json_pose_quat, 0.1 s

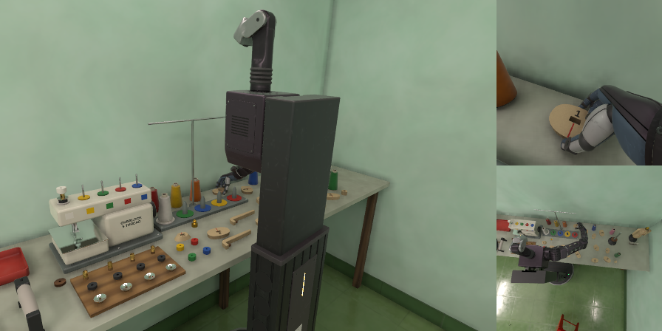R 532 -310 13, 9 48 -87, 99 -15 2, 36, tips 13 5 105, 12 70 105, 5 37 62, -8 34 56, -18 33 50. Base. Camera -542 716 625, 63 -72 -30, -74 -67 5
{"arm": {"position": [0.532, -0.310, 0.013], "rotation": [0.157, -0.730, -0.635, -0.198], "gripper": 0.036, "thumb": [0.013, 0.005, 0.105], "index": [0.012, 0.070, 0.105], "middle": [0.005, 0.037, 0.062], "ring": [-0.008, 0.034, 0.056], "little": [-0.018, 0.033, 0.050]}, "base": [0.000, 0.000, 0.000]}

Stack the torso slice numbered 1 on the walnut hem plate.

{"arm": {"position": [0.532, -0.310, 0.014], "rotation": [0.160, -0.730, -0.634, -0.200], "gripper": 0.020, "thumb": [0.013, 0.015, 0.105], "index": [0.013, 0.061, 0.105], "middle": [0.005, 0.037, 0.060], "ring": [-0.008, 0.034, 0.054], "little": [-0.018, 0.033, 0.048]}}
